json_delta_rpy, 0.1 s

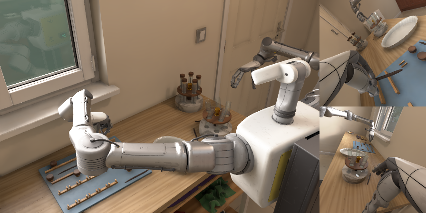R 558 -366 1026, -24 28 -93, 35 92 18, 104, tips 9 -10 133, 25 112 135, 6 113 135, -11 113 131. L 628 432 968, 15 -9 -98, -10 99 -11, 0, tips 18 -40 122, 19 -58 123, 7 -48 70, -11 -45 62. Base. Camera -424 741 1799, 73 -42 -54, -50 -86 -1

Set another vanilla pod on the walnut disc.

{"left": {"position": {"x": -8.4, "y": -27.3, "z": 7.6}, "rotation": {"roll": -2.1, "pitch": -3.0, "yaw": -2.3}, "thumb": {"thumb_x": 0.0, "thumb_y": -1.2, "thumb_z": -0.6}}}
